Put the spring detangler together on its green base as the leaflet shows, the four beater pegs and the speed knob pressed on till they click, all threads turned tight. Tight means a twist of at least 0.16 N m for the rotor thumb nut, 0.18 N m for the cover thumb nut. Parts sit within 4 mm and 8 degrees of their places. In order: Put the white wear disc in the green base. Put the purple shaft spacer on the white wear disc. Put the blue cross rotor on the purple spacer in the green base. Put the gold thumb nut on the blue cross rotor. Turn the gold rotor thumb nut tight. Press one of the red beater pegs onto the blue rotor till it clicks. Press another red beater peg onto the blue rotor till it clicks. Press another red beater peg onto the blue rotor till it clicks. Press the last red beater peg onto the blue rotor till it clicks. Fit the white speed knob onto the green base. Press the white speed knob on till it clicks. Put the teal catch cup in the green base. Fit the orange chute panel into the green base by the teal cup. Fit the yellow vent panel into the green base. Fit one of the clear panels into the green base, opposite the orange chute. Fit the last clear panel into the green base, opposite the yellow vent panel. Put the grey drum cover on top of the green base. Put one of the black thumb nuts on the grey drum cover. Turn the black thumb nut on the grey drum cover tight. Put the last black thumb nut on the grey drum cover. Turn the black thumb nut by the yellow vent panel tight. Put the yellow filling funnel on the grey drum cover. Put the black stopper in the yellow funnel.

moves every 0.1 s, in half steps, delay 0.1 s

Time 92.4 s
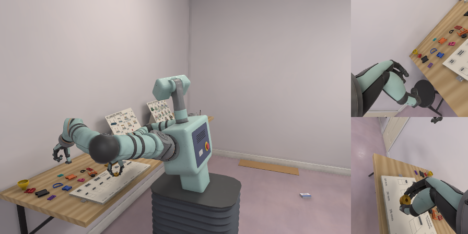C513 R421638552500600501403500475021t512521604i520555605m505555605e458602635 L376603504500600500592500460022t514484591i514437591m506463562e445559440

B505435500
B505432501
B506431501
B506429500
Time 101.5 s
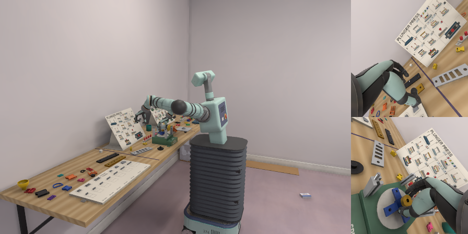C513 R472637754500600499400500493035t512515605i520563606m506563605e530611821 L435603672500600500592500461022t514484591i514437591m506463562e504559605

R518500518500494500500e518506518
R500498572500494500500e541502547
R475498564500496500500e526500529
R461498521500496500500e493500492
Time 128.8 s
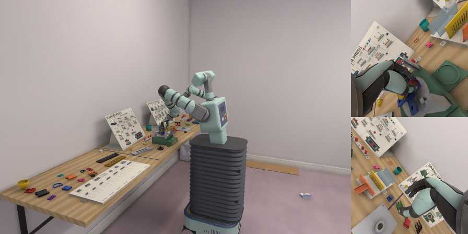C513 R512603848500600500403500524036t512515604i520563605m505563605e602588850 L475639764499600495592499460006t513470605i521454605m505450605e477547702

Lt500502500i500499500m500498500
Lt500502500i500498500m500498500
Lt500505500i500493500m500494500
Lt500506500i500490500m500493500
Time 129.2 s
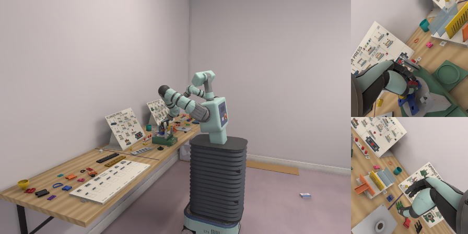C513 R512603847500600500403500524036t512515604i520563605m505563605e602588850 L475639763499600495592499460010t513473605i521452605m505448605e477547702

Lm500495500
Li499496500m501499500
hold
hold
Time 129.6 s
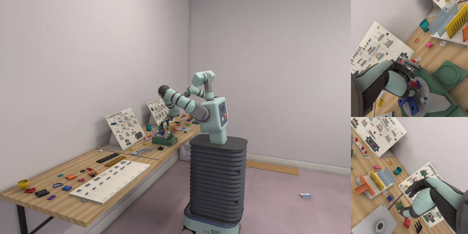C513 R512603847500600500403500524036t512515604i520563605m505563605e602588850 L475639763499600495592499460023t512478605i520443605m505443605e477547702

L501494498
L501478498
L499458497
L493444496500506500500
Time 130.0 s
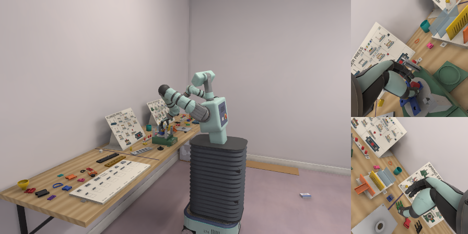C513 R512603848500600500403500524036t512515604i520563605m505563605e602588850 L475636764499600495592499460023t512478605i520443605m506443605e478546701

L483440494500514500500t500501500i500499500m500499500
L470454494500522500500
L457474492503530499500
L451490491503534499500
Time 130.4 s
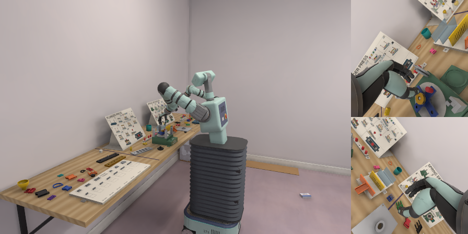C513 R512603847500600500403500524036t512515604i520563605m505563605e602588850 L470626763499600495586499449024t512479605i520442605m506442605e477541692

L450498489503534499500
L452502489503534499500
L453504490502534501500
L453504492500534500500
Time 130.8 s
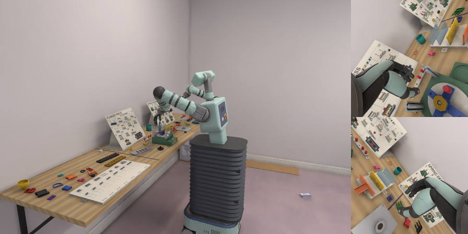C513 R512603847500600500403500524036t512515604i520563605m505563605e602588850 L459626761499600497570499428025t512479605i520442605m506442605e470547680

L451504491501534498500
L451506491503536499500
L452510489503536499500
L452516489503534499500
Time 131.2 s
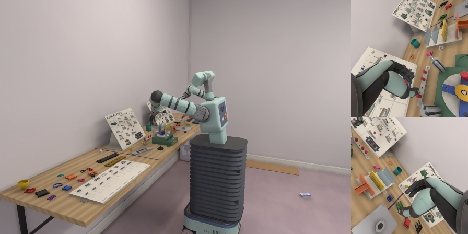C513 R512603847500600500403500524036t512515604i520563605m505563605e602588850 L448628760499600498548499413025t512479605i520442605m506442605e466554672

L451520491502534501500
L451534491502536501500
L453550492503534499500
L462570492503528499500
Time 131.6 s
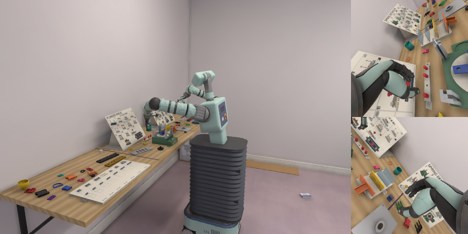C513 R512603847500600500403500524036t512515604i520563605m505563605e602588850 L437634759500600500524500403025t512479605i520442605m506442605e463566669

L472582493500520500500e494580517
L487578496499512502500e499562520
L497566496501504503500e502550514
L502548496e502536510
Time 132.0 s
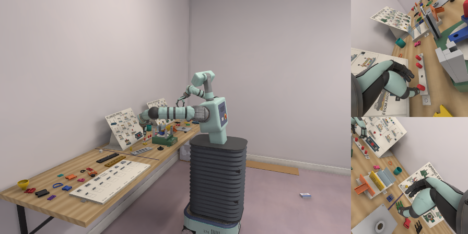C513 R512603848500600500403500524036t512515604i520563605m505563605e602589850 L432652758500600500511499401025t512479605i520442605m506442605e461583672

L504532497
L501514498
hold
hold
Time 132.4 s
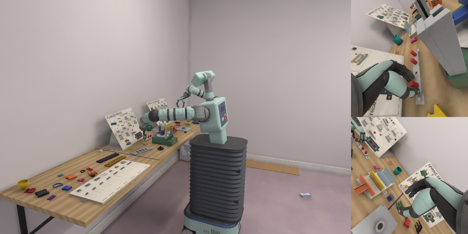C513 R512603847500600500403500524036t512515604i520563605m505563605e602588850 L431658758500600500512500401025t512479605i520442605m506442605e462588673

L504496497
hold
L503496495
Lt500496500i500502500m500503500
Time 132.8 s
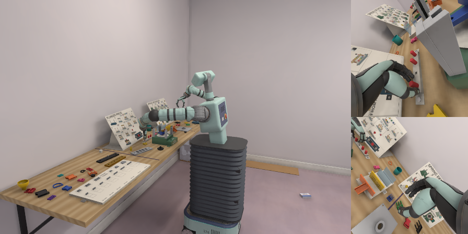C513 R512603848500600500403500524036t512515604i520563605m505563605e602588850 L432658758500600500512500401025t512479605i520442605m506442605e462588672

Lt500494500i500504500m500505500
Li500504500
Lt500495500i500504500m500505500
Lt500495500i500505500m500505500
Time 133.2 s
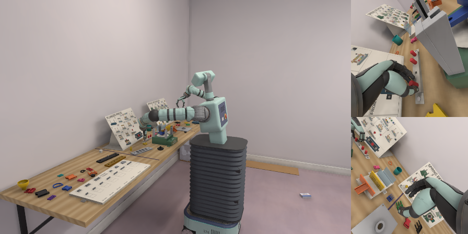C513 R512603847500600500403500524036t512515604i520563605m505563605e602588850 L432658758500600500512500401015t512474605i520446605m506447605e462588672

Lt500495500m500505500
Lt500498500i500505500
Lt500500499i500505500m500500499
Li500505500
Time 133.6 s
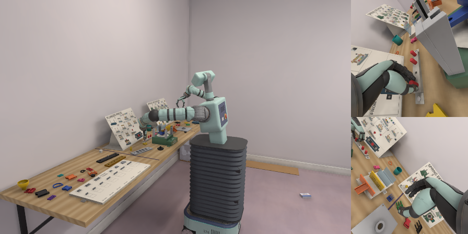C513 R512603847500600500403500524036t512515604i520563605m505563605e602588850 L432658758500600500512500401009t513472605i520451606m506450606e462588672

Lt500496499i500501500m500502499
Lt501491498i499501499m499504499
Lt501487497i499502499m499506499
Lt501489497i499504498
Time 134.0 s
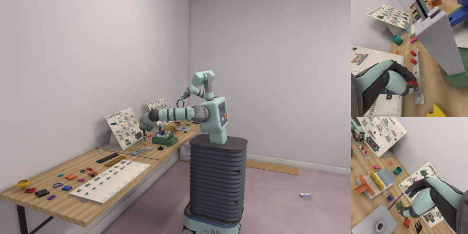C513 R512603847500600500403500524036t512515604i520563605m505563605e602588850 L432658758500600500512500401008t513471605i520452606m505450605e462588672

Lm500506498
Li499505498
Lm500506497
hold
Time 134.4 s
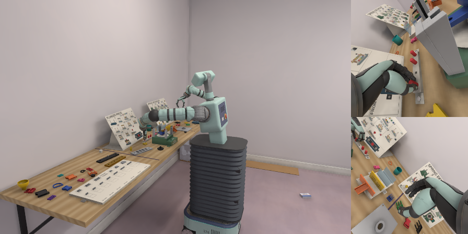C513 R512603847500600500403500524036t512515604i520563605m505563605e602588850 L432658758500600500512500401007t513470605i520452605m505450606e462588672

Lt501490497m500507497
hold
L502494496
L502484496t500489496
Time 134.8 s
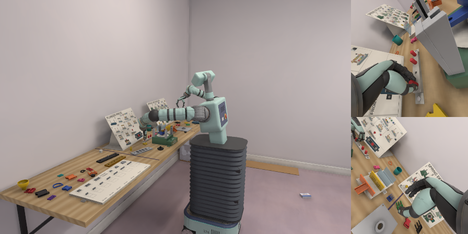C513 R512603847500600500403500524036t512515604i520563605m505563605e602588850 L432658757500600500512500401007t513470605i520452605m506450606e462587672

L504468497m499507497
L503448499i499505498
L504430497
L514422498
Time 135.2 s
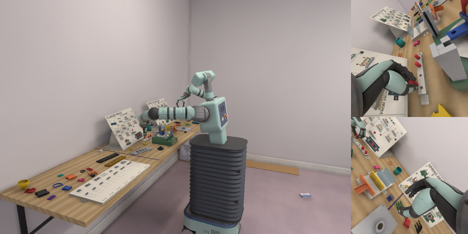C513 R512603848500600500403500524036t512515604i520563605m505563605e602588850 L432650758499600500512500401006t513470604i520452605m505450606e461584671

L530422499t501488496m500508496
L549430500e504442491
L567440500499502497500
L579444499
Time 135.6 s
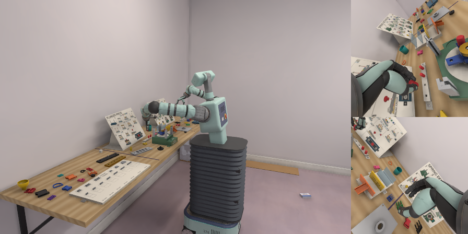C513 R512603847500600500403500524036t512515604i520563605m505563605e602588850 L440634758499600500512500401006t513470604i520452605m506451605e462572668

L584448502
L582464501
L579484499
L559516498e504486511
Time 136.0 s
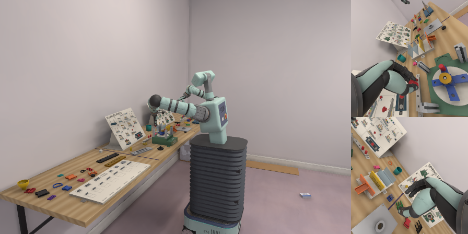C513 R512603847500600500403500524036t512515604i520563605m505563605e602588850 L459626758500600500511500401006t513470604i520452605m506451605e465559665

L537544498e497508519
L519548498
L507536499
L504518497
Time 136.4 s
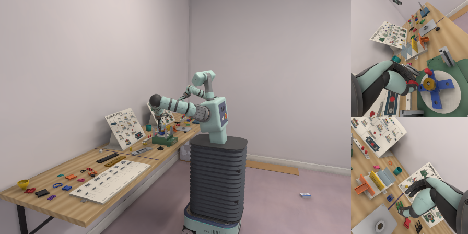C513 R512603848500600500403500524036t512515604i520563605m505563605e602588850 L464634759500600500511500401006t513470604i520452605m506451605e464560668

hold
hold
hold
hold
L499500497504500502500t499488496
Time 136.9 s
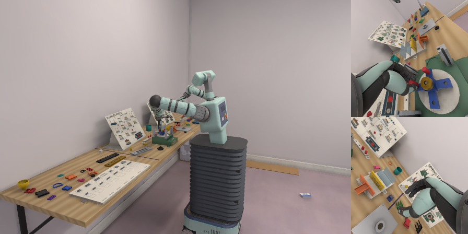C513 R512603847500600500403500524036t512515604i520563605m505563605e602588850 L464636759501600500511500401006t513470604i520452605m506451605e464561668

L498502495503500504500
L501502494
L502502496502500501500
L501504498
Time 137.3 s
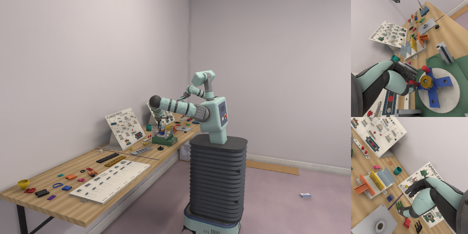C513 R512603847500600500403500524036t512515604i520563605m505563605e602588850 L464637758499600501511501401006t513470604i520452605m506451605e464562668

L501506498
L502506496
L502506496
L502506496
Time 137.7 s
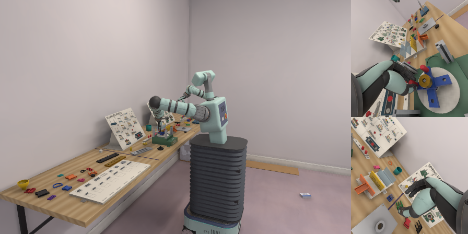C513 R512603847500600500403500524036t512515604i520563605m505563605e602588850 L464638758499600502511502401006t512470604i520453605m506451605e464563668

hold
hold
L501508498t501486495i499505498m499510495
L501514498t501483494i499506498m499511495
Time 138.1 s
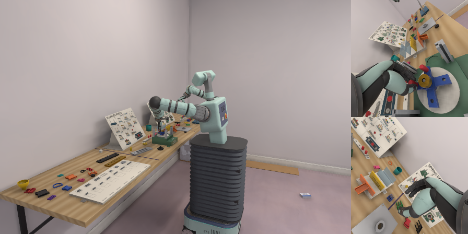C513 R512603847500600500403500524036t512515604i520563605m505563605e602588850 L464638759499600502511502401006t512470604i520453605m506451605e463564668

L502516496
L502518496
Lm499511495
hold
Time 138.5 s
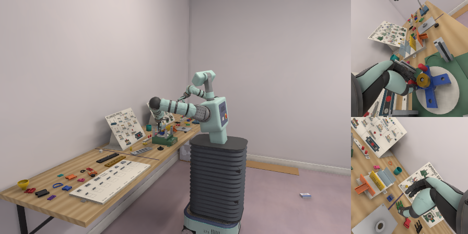C513 R512603847500600500403500524036t512515604i520563605m505563605e602588850 L464640759499600502511502401006t512470604i520454605m506451605e463565668

hold
L502502496
L502494496t501487496i499504499m499508496
L502492496t500496499i500501500m500503499
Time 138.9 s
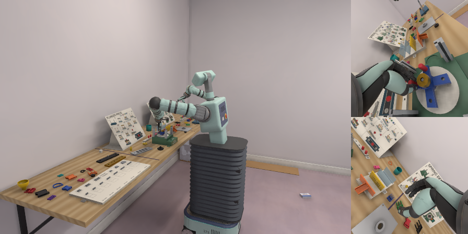C513 R512603847500600500403500524036t512515604i520563605m505563605e602588850 L464640758499600502511502401006t512470604i520454605m506451605e463565668

Lt500501500i500500499m500499500
Lt500501500i500499500
Lt500502500i500498500m500498500
Lt500502500i500498500m500498500
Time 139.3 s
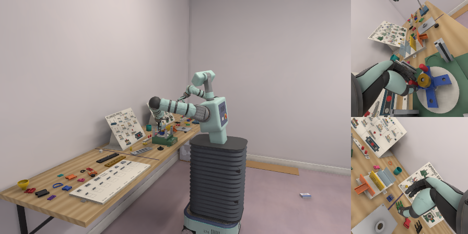C513 R512603847500600500403500524036t512515604i520563605m505563605e602588850 L464639758499600502511502401009t512472605i521452605m506449605e463564668

Lt500506500i500494500m500494500
Li500492500m500493500
Lm500496500
Li499496500
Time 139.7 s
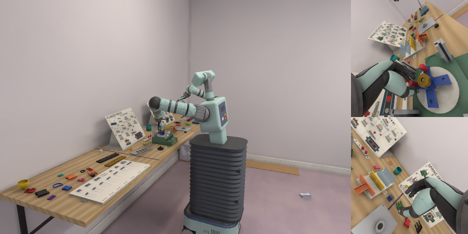C513 R512603848500600500403500524036t512515604i520563605m505563605e602588850 L464639758499600502511502401021t512477605i521446605m506443605e463564668

hold
hold
R500498496t500502500i500497500m500497500 L501494498
R487504482500494500500t500504500i500495500m500495500 L501476498
R471510468500488500500t500504500e463510506 L502456496
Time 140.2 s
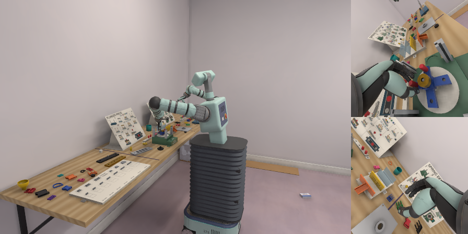C513 R512603847500600500403500524035t512515604i520562605m505563605e602588850 L464639758499600502511502401023t512478605i520443605m506443605e463564668

R452518452500482500500t500501500i500499500m500499500e443522507 L498448486500498500500e507466486
R438526440500478500500t501507499i499497499m500497499e421534506 L492448471500494500500
R431528432500474500500t500501500i500499500m500499500e417542501 L486456451500492500500
R429530427499472502500t500504499i500497499m500497499e410548493 L482470433500490500500
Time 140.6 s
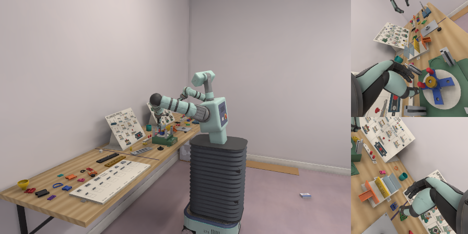C513 R502608838501600500401501512027t513519604i520558605m505559605e591592852 L463629756499600502513502401023t512478605i520443605m506443605e466557663

R429528427499474502500t501510498i500495499m500494499e409550486 L475472416498486499500
R428530429499474502500t500499500i500501500m500501500e408550479 L470470403498482499500
R428530429499474502500t500497501i500503501e410546471 L470470398498482499500
R430530430501474503500e412542465 L470470398498482499500
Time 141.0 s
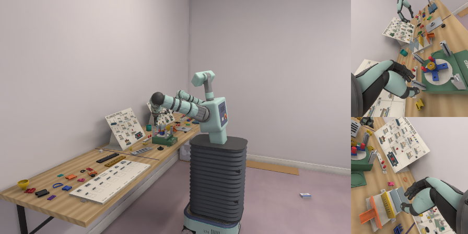C513 R486615823501600500400501491016t513526603i520554604m505554604e571601849 L457622739499600502524502403023t512478605i520443605m506443605e470554646

R429532431501474503500e415538460 L469468400498482499500
R429534431499472502500e418536453 L469470400498482499500
R429532431499472502500e421530447 L468470399498482499500
R429532431499474502500e424526442 L468470397498482499500
